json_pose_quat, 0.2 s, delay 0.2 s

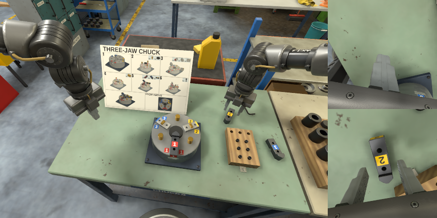R 586 -324 59, 0 0 -100, -53 -85 0, 50. L 475 250 172, 0 0 -100, 78 -62 0, 0. Base. Camera 125 -1 652, 62 0 -78, -1 -100 0
{"right": {"position": [0.586, -0.324, 0.059], "rotation": [0.002, -0.962, 0.273, 0.001], "gripper": 0.050}, "left": {"position": [0.475, 0.250, 0.172], "rotation": [0.001, -0.901, -0.435, -0.001], "gripper": 0.000}, "base": [0.000, 0.000, 0.000]}

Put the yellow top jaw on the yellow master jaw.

{"right": {"position": [0.586, -0.324, 0.033], "rotation": [-0.002, -0.961, 0.277, 0.000]}, "left": {"position": [0.476, 0.250, 0.172]}}
